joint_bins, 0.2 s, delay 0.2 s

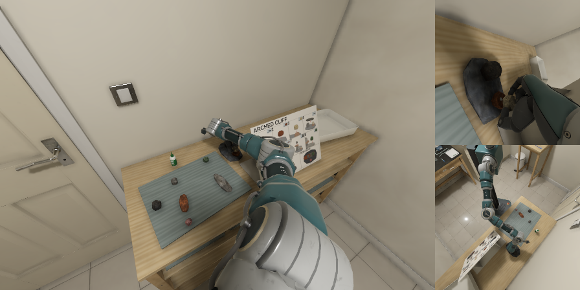R joints 24 64 -25 60 28 -89 70, 372 -685 49, -38 2 -92, -1 -100 -2, 18, tips 17 24 107, 17 68 107, 6 46 62, -10 43 56, -22 41 51. Torso joints 762. Base. Head -57 41. Camera 98 -78 671, 41 -63 -66, -84 -54 0

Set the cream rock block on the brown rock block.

128 128 128 127 128 128 128 7 128 125 129 127 131 130 128 128 128 128 128 128 128 128 128 128 128 128 128 128 128
